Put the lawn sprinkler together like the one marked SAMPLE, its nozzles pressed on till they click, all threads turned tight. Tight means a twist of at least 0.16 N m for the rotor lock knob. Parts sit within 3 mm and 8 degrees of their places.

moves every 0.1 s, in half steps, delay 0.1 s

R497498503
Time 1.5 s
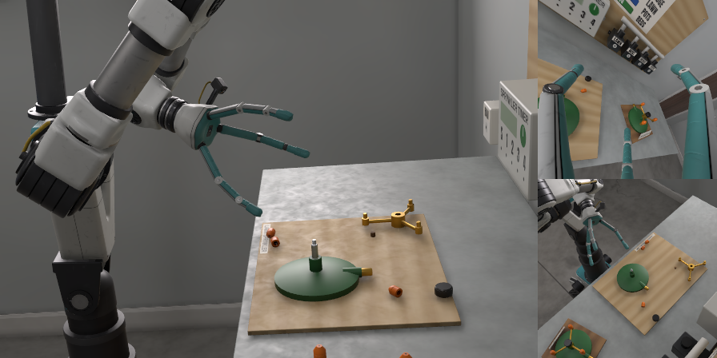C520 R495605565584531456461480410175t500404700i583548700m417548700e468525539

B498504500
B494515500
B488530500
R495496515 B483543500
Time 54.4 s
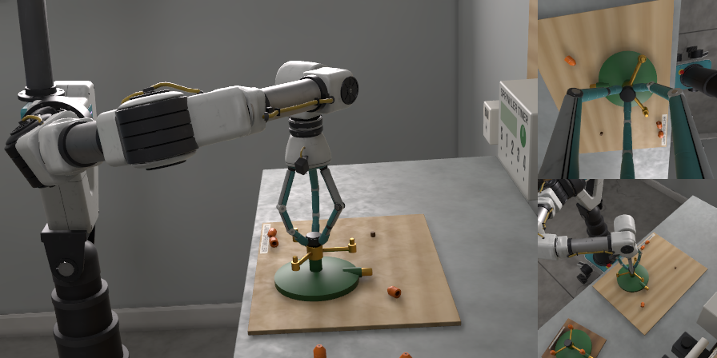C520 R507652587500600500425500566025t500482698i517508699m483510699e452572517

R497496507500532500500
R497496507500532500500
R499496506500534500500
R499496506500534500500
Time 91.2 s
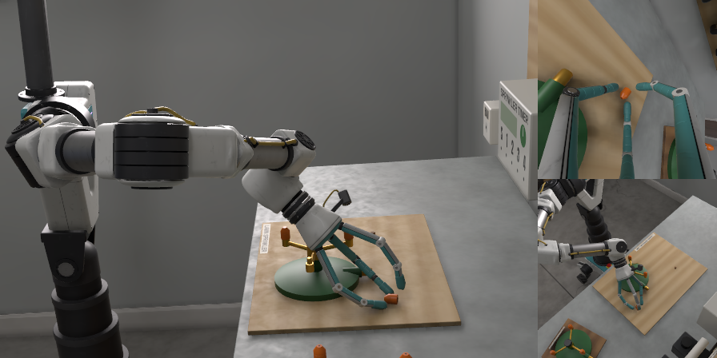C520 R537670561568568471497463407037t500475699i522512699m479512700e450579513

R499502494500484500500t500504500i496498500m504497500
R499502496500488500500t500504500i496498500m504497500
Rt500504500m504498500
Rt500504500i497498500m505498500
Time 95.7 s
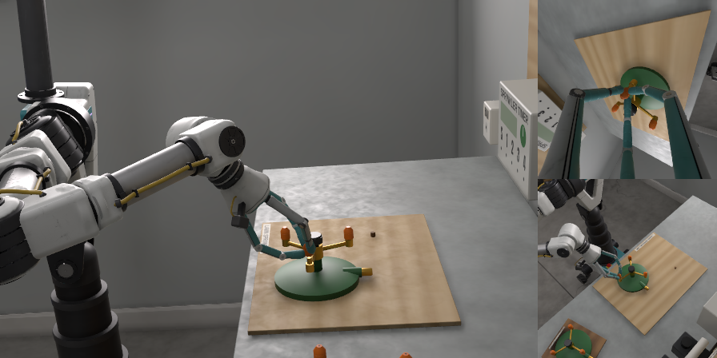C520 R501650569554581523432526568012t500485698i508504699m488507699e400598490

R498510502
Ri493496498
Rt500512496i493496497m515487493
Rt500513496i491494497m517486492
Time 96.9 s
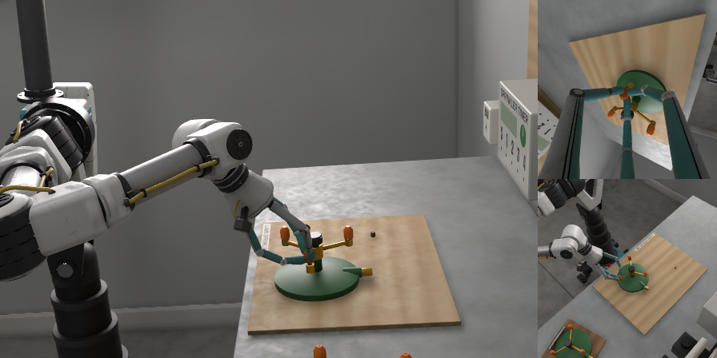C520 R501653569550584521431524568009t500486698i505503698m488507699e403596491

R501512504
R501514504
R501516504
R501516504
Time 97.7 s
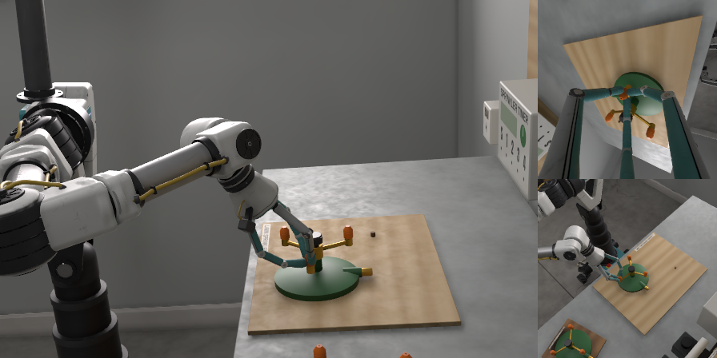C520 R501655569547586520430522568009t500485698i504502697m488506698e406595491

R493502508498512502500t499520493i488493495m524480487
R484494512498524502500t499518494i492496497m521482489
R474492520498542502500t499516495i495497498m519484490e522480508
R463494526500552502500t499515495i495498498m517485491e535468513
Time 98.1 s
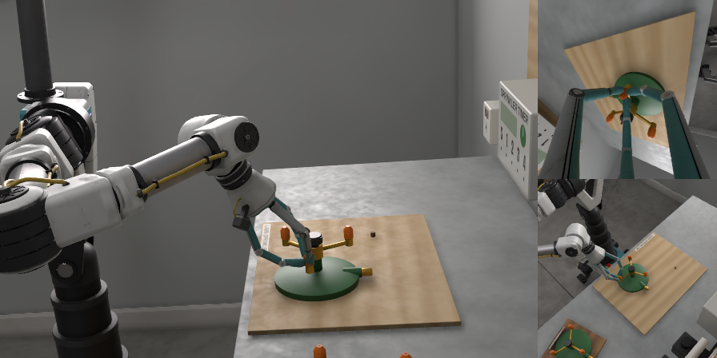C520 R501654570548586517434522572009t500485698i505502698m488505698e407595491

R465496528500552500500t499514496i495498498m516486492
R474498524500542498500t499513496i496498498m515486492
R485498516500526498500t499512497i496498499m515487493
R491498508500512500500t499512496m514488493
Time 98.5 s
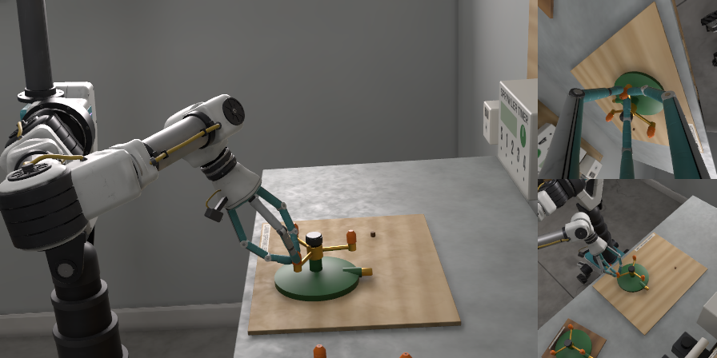C520 R495654573551586501460522589011t500485698i506503698m488506699e416589494

Ri497498499
R498498502t499508498i499500499m509492496
hold
Rt499507498
Rt499508498m510491496
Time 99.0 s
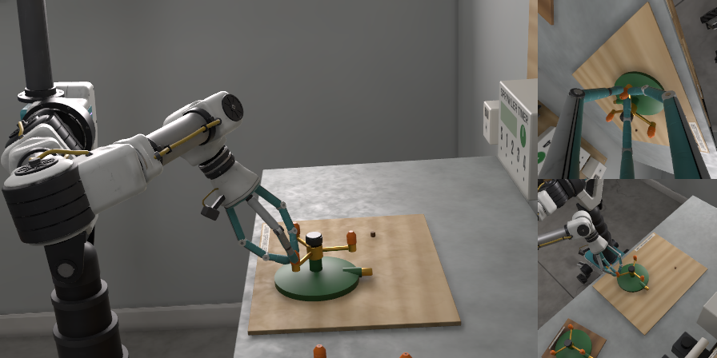C520 R495654573551586500463522590012t500485699i507503698m487507699e418587494

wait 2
Rt500504499i499499500m505496498
R497496505t500500499i501500500m501500500
R497492503t500499500m499500500
R497488503t500498500i502501500m499501500
R492478502t500498500i502502500m498501499
R488466503t500497500i503502500m498501499
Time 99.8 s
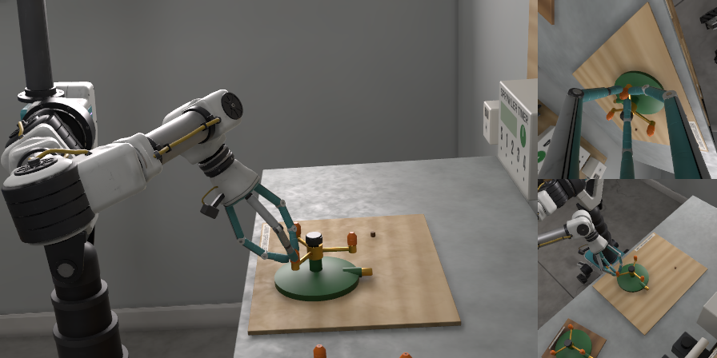C520 R494653573551586500463522590016t500483699i508504698m486508699e418587494

R482450504t500491500i512507500m493504500
R480436504t500486501i517510501m488507501
R474420504t500483501i519511501m486508501
R472410502t500490501
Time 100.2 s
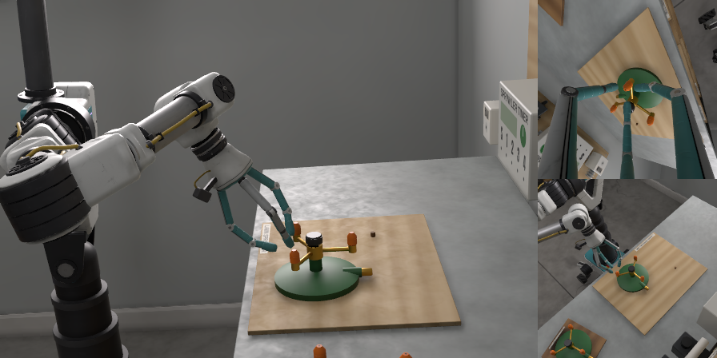C520 R492645573551586500463522590036t500473699i519511699m479512699e416586494

R470406502t500496500m495503500
R470406502
R470412504i501501500m499501500e488480501
R472420504e488478503
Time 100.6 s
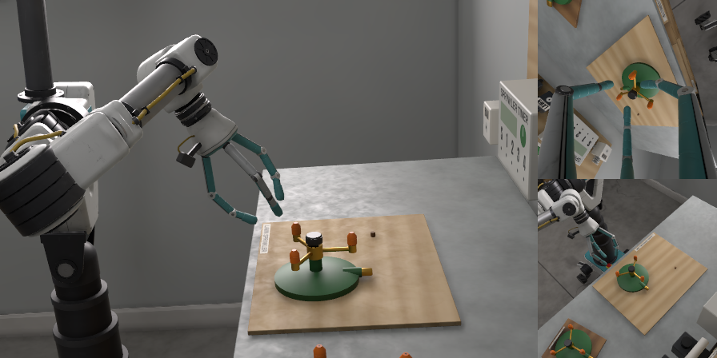C520 R487628573551586500463522590059t500463699i531517699m469518699e415583494

R478434505
R484450503
R488468503
R492480502
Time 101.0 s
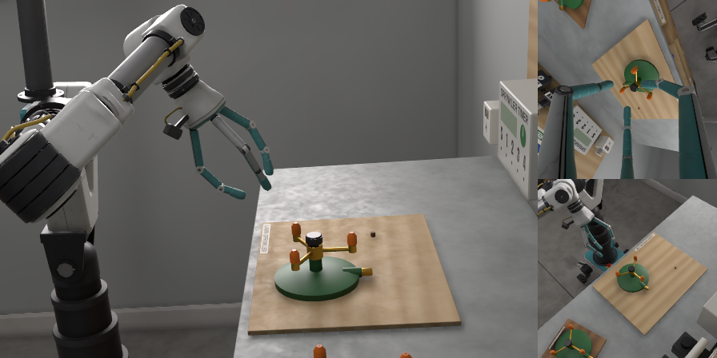C520 R483617573551586500463522590060t500463699i531518699m469518699e414578495

hold
hold
hold
hold
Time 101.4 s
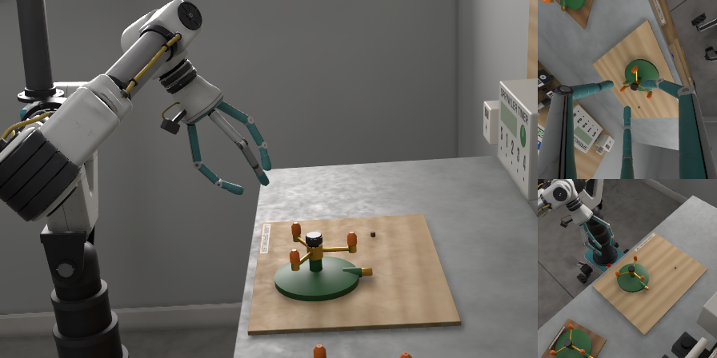C520 R483615573551586500463522590060t500463699i531518699m469518699e414578495

hold
hold
hold
hold
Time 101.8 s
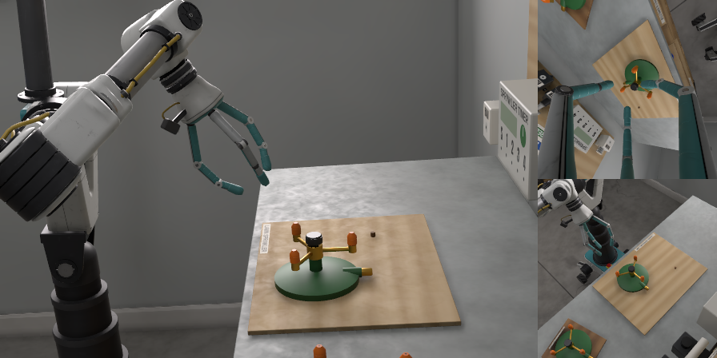C520 R483615573551586500463522590060t500463699i531518699m469518699e414578495

hold
hold
hold
hold
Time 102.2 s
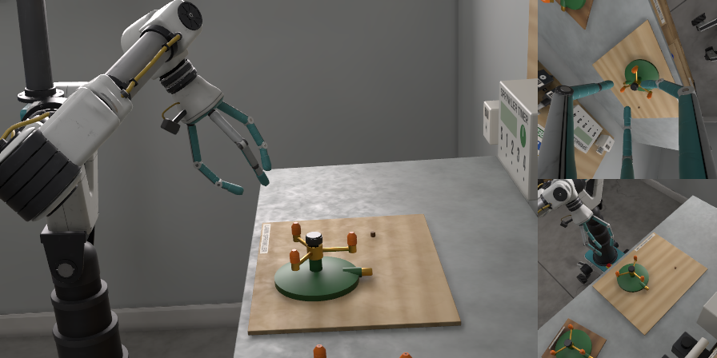C520 R483615573551586500463522590060t500463699i531518699m469518699e414578495

done
